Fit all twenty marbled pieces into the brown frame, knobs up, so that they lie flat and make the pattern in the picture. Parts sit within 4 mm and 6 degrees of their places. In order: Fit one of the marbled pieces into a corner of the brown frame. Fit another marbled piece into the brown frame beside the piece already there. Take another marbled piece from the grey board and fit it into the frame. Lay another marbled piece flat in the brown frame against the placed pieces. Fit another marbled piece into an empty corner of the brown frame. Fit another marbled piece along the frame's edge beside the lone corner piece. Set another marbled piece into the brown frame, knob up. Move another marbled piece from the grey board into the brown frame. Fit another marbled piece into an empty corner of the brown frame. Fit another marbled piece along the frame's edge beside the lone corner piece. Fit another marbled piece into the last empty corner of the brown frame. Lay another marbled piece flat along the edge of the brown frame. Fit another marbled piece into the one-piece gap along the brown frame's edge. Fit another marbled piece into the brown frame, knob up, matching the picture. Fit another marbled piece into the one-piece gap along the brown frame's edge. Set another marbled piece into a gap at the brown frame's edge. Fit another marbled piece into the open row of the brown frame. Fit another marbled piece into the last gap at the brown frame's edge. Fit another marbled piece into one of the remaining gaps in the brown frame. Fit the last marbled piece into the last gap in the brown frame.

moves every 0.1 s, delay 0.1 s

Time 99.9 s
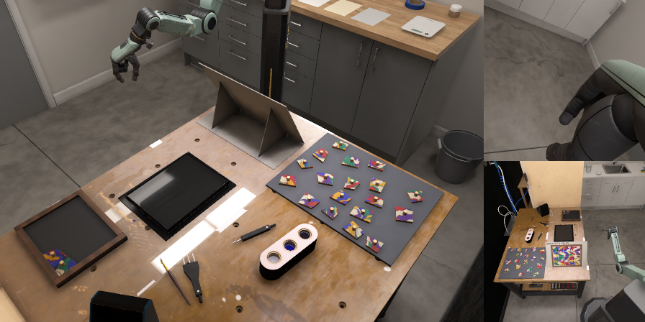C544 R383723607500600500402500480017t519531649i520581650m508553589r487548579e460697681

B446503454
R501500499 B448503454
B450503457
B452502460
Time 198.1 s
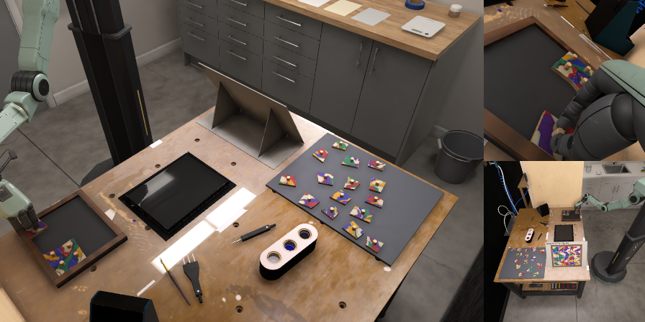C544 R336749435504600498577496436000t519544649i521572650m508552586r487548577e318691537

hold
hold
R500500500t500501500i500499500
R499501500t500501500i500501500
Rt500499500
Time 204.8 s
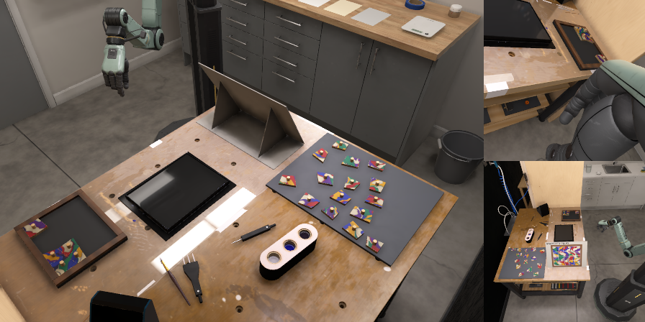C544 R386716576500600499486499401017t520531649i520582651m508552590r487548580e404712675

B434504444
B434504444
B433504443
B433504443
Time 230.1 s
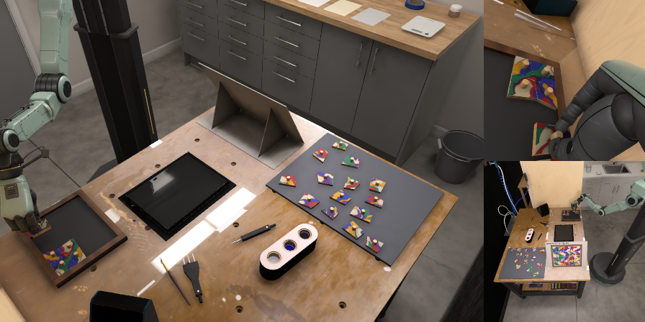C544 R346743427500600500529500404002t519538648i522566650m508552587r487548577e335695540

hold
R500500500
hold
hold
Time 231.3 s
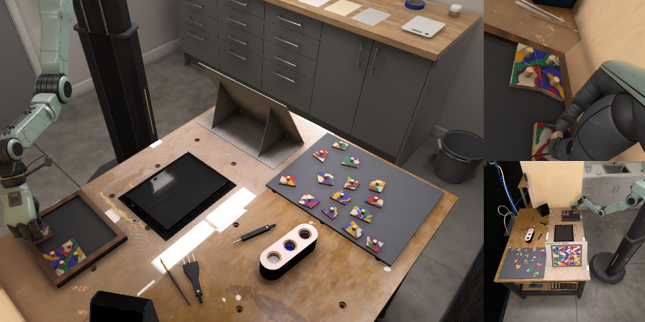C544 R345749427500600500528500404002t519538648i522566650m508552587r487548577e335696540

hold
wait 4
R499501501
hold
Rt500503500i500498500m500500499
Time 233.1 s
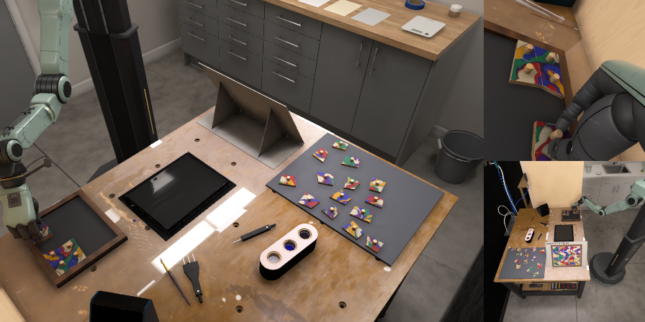C544 R344750427500600500528500404006t519536649i522569650m508552587r487548577e335696541

R500490500t500490500i498517499m500500502r500500502
R502479500t500494500i499511500
R509468500t500499500i500502500m499500502r500500502
R518464499t500502500
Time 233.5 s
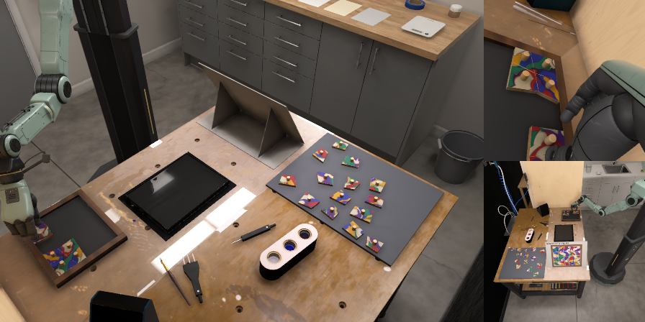C544 R346741427500600499528500404022t519528649i520584650m508552589r487548579e336695540

R536466498500499500500t500503500i500497500
R553472499500498500500
R561478501501498500500
R563482503
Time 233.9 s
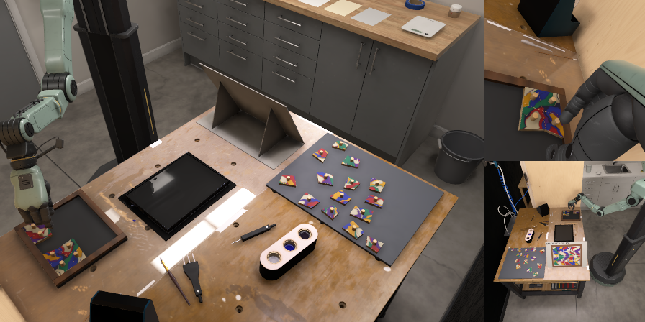C544 R367728427500600500530500405018t519530649i520582650m508552589r487548580e345692537

R563484505500498500500
R562486508
R562487511500499500500
R563489513500498500500
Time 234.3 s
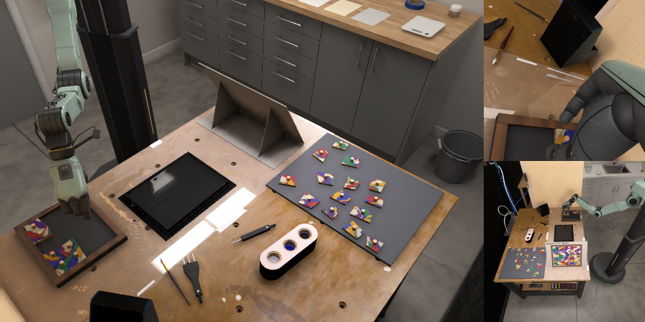C544 R395722430499600500532500405018t519530649i520582650m508552589r487548580e359689537

R562490516
R561490518500498499500
R560491520500498499500
R560491522
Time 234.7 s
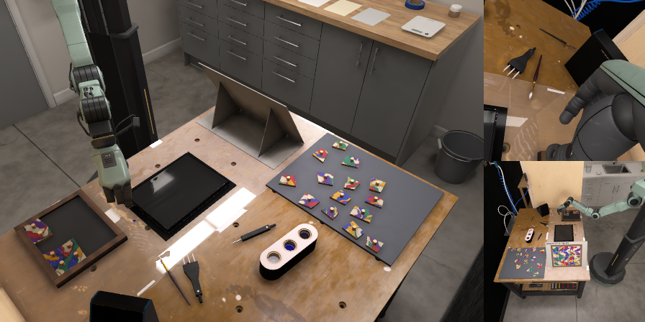C544 R423718438500600500535500406018t519530649i520582650m508552589r487548580e372686539

R559491525500498500500
R558492527
R557493529500498500500
R556493532
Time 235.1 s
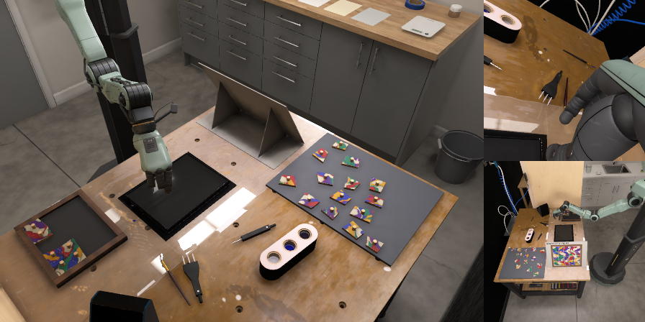C544 R449714450499600500537500407017t519530649i520582650m508552589r487548580e386681543

R554493534500499499500
R554493535500498499500
R552494537
R551494539500498500500
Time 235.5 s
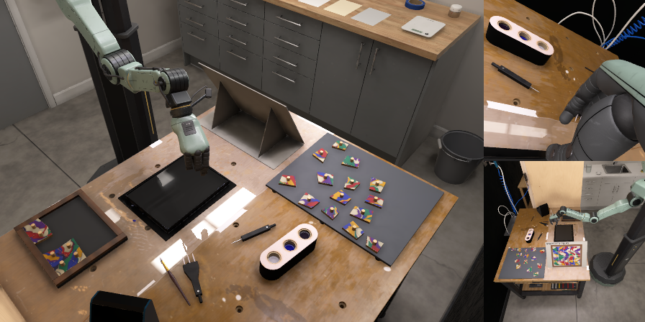C544 R474711466500600500539500408017t519530649i520582650m508552589r487548580e398677550

R549494542
R548494544500499499500
R546495545500498499500
R543496544
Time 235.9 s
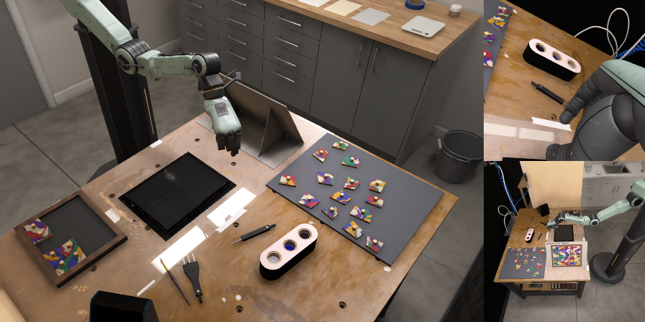C544 R495709485500600500541500409017t519530649i520582650m508552589r487548580e410672559

R534496537500499500500
R523497527500499500500
R511499514
hold
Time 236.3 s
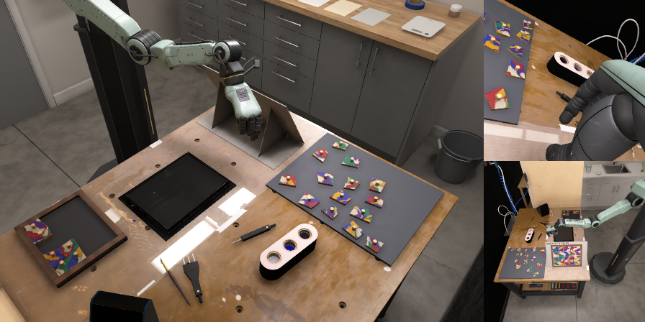C544 R507708498500600500542500409017t519530649i520582650m508552589r487548580e416668565

hold
hold
hold
hold
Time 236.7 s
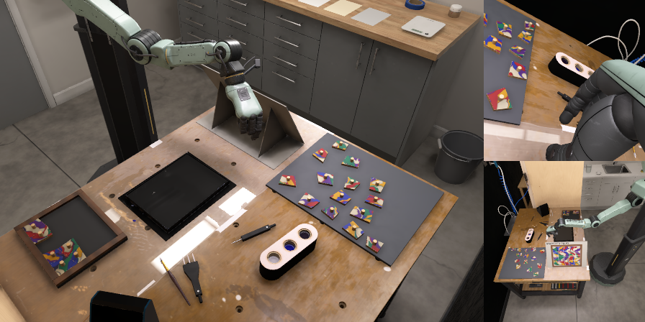C544 R507708497500600500542500409017t519530649i520582650m508552589r487548580e416668564

R500499500 B497500497
B494500494
B491500491
B488500489
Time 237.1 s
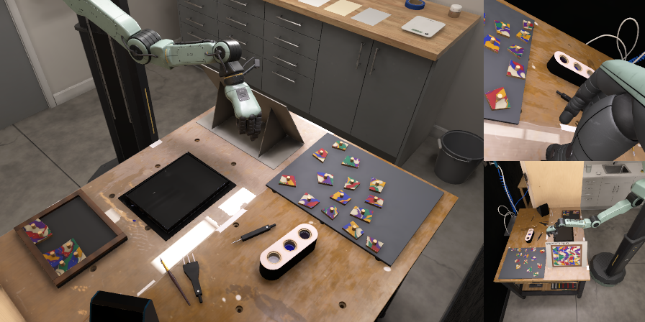C544 R505708497500600500541500409017t519530649i520582650m508552589r487548580e416668565

B484500486
B481500483
B479500480
R499500500 B476501477
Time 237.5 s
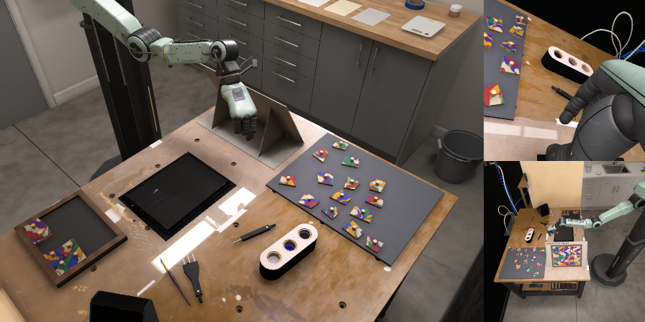C544 R501708497500600500536500407017t519530649i520582650m508552589r487548580e415668570

B473501474
B470501474
B467501472
B464501468
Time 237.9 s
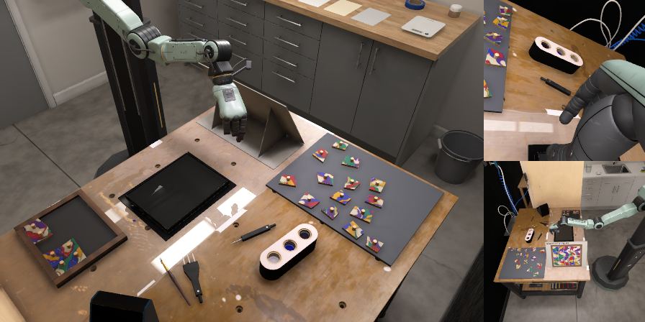C544 R493708496500600500528500404017t519530649i520582650m508552589r487548580e415668576

B462501465
B459501462
B457502460
R500499500 B455502457
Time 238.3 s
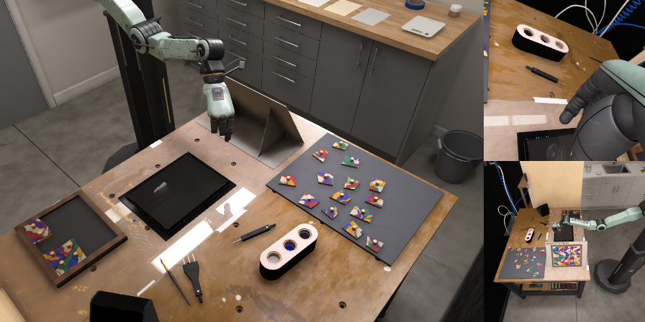C544 R483708496500600500516500401017t519530649i520582650m508552589r487548580e414668585

B452502457
R500500500 B450502456
B448502453
B446503450
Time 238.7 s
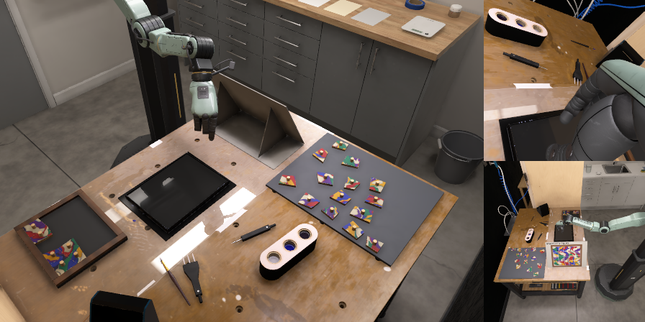C544 R472708498500600500502500400017t519530649i520582650m508552589r487548580e416668596

B444503448
B443503449
B442503448
R500500500 B440503445
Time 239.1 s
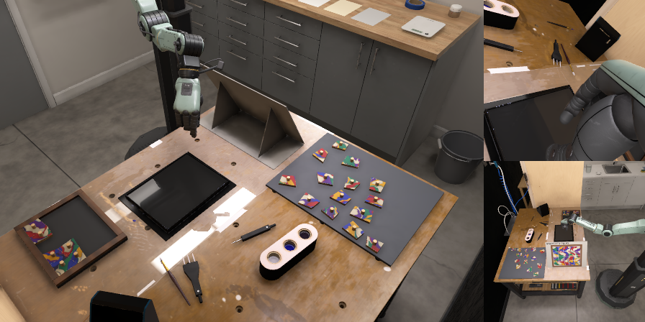C544 R458708503500600500486500401017t519530649i520582650m508552589r487548580e419668608

B438504444
B438504443
B437504443
B436504442
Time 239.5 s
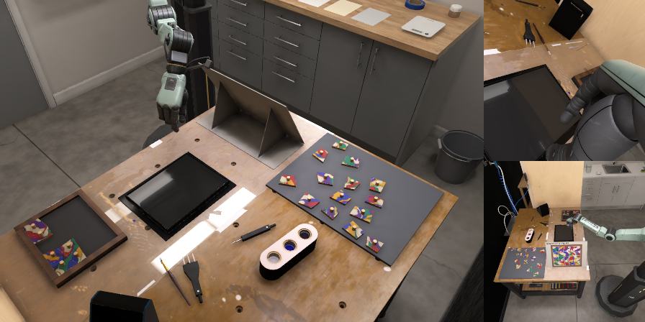C544 R444708510500600500468500405017t519530649i520582650m508552589r487548580e425668621

B435504442
B434504441
B434504440
B434504440
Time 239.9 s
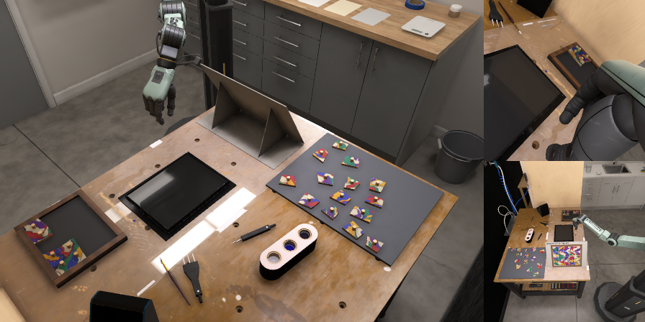C544 R432708521500600500450500413017t519530649i520582650m508552589r487548580e434668633

B434504440
B433504439
B434504440
B434504440
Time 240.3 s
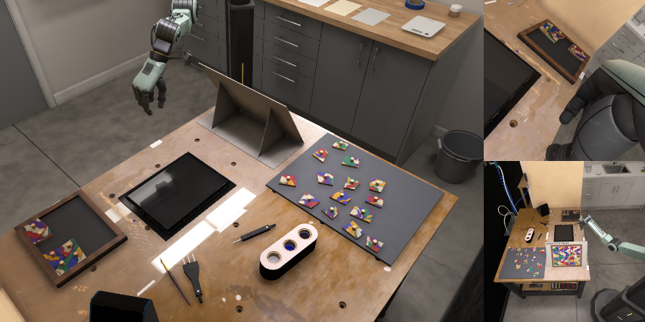C544 R421708533500600500435500424017t519530649i520582650m508552589r487548580e446668643

B434504441
B435504441
B436504442
B437504443
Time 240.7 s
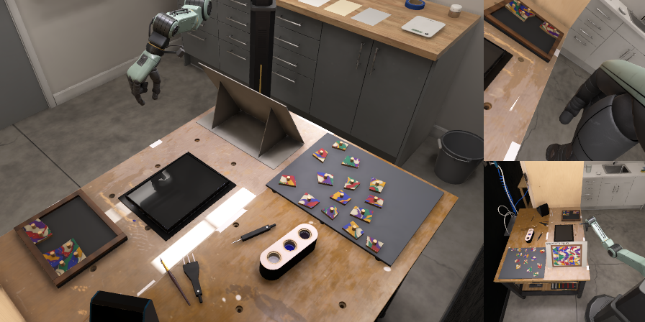C544 R414708548500600500421500438017t519530649i520582650m508552589r487548580e458668651

B438504445
B439504446
B440504448
B442503450
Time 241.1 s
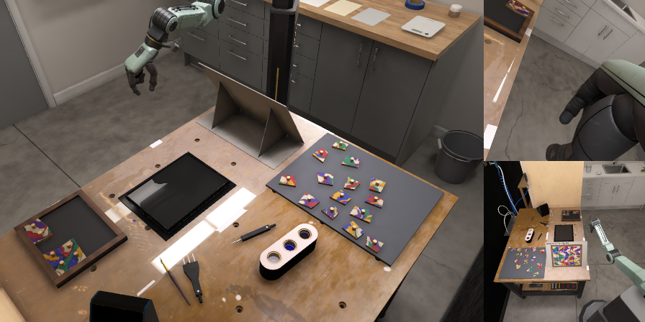C544 R408708563500600500412500453017t519530649i520582650m508552589r487548580e471668656

B443503452
B445503452
R500500500 B447503454
B449502457
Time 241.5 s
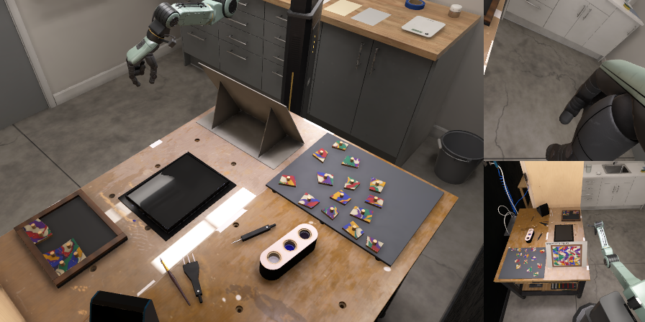C544 R407708576500600500405500468017t519530649i520582650m508552589r487548580e483668658

B451502459
B453502459
B455502461
B457502464
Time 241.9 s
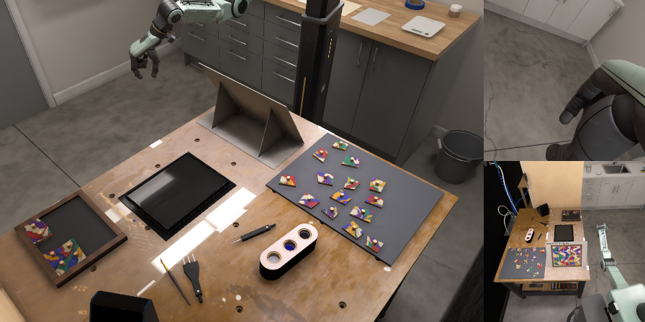C544 R407708588500600500402500482017t519530649i520582650m508552589r487548580e494668658

R500500500 B460501467
B463501470
B465501470
B468501472
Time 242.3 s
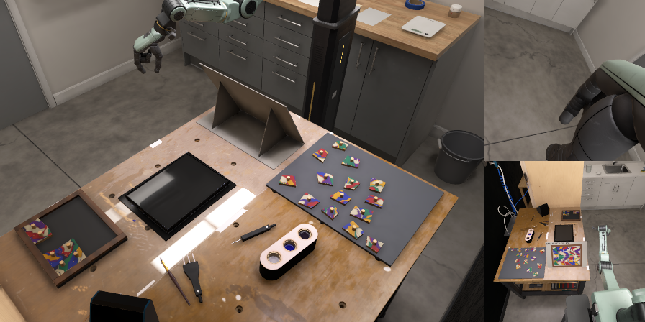C544 R408708597500600500400500492017t519530649i520582650m508552589r487548580e503668658

R500500500 B471501476
B473500479
B476500481
B479500482
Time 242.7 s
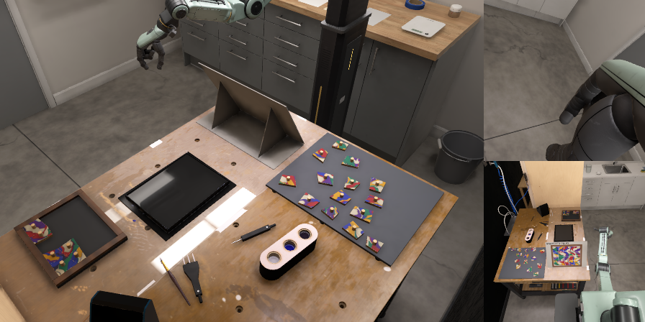C544 R410708602500600500400500500017t519530649i520582650m508552589r487548580e509668656

R500500500 B482500484
R500500500 B485500487
B488500489
B491500491
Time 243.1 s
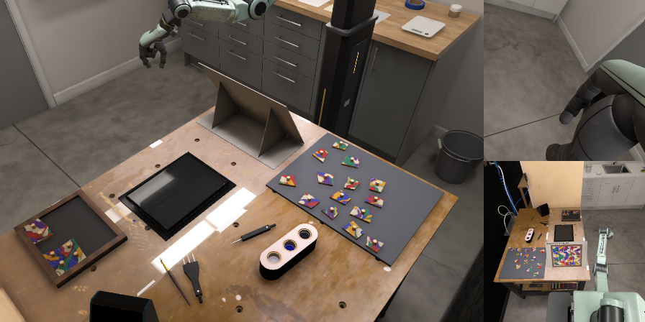C544 R412708605500600500400500504017t519530649i520582650m508552589r487548580e513668654

B495500493
B498500495
hold
hold
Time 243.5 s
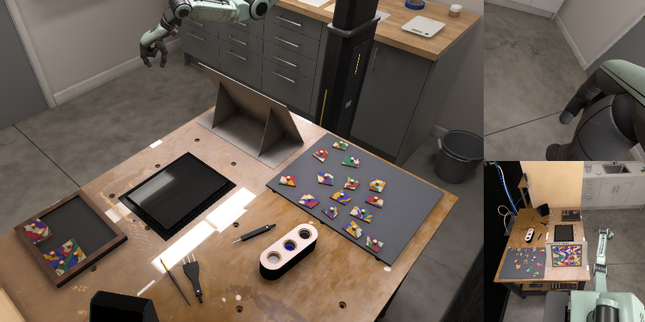C544 R412708606500600500400500505017t519530649i520582650m508552589r487548580e513668654

hold
hold
R505501490500498500500
R509502479500497500500
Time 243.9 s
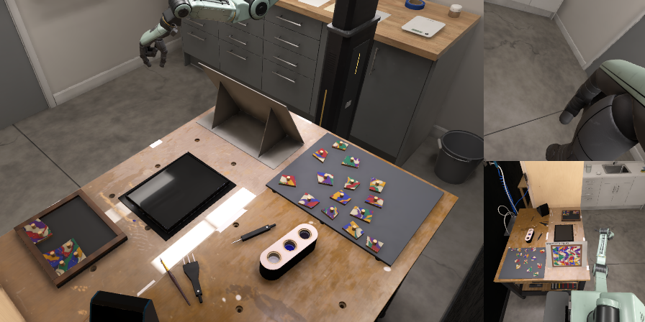C544 R413708605500600500400500504017t519530649i520582650m508552589r487548580e514668654

R515504468500495500500
R520506459500493500500
R523509457500493500500
R522511460500493501500
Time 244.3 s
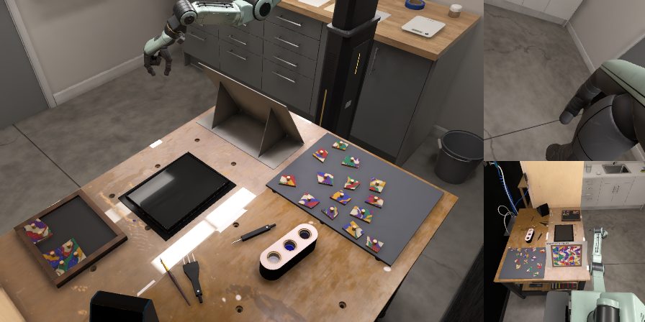C544 R421711588500600500400500495017t519530649i520582650m508552589r487548580e517666647

R518513469500495501500
R512512480499497500500
R505507491
R501502499
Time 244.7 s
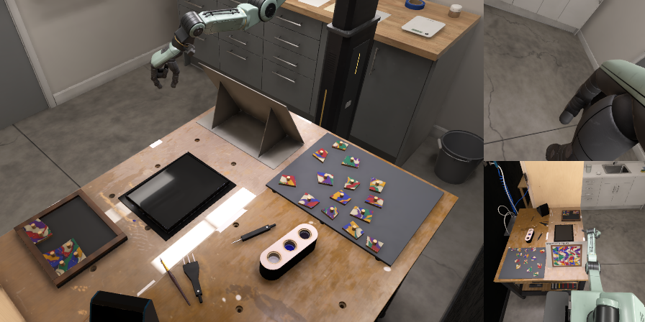C544 R426716578500600500401500489017t519530649i520582650m508552589r487548580e520665643

R500500501
hold
R500500501
B497500500
B492500500
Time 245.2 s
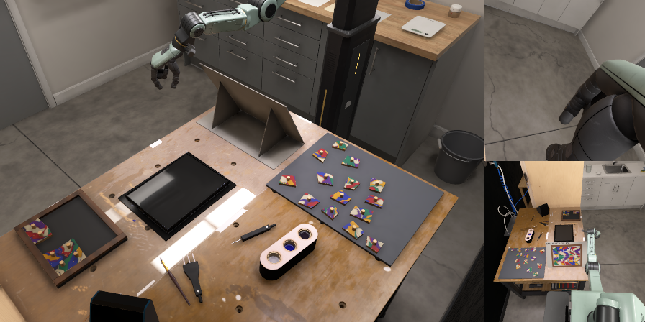C544 R426716578500600500401500490017t519530649i520582650m508552589r487548580e521665643

B486500500
B481500500
B475500500
B470500499
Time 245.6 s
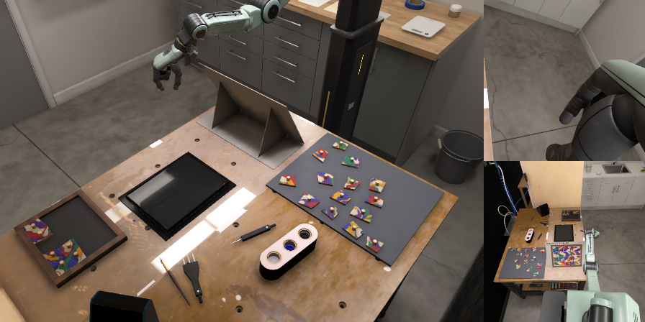C544 R430716574500600500401500490017t519530649i520582650m508552589r487548580e526665637

B466500499
B461500499
B456500498
B452500497
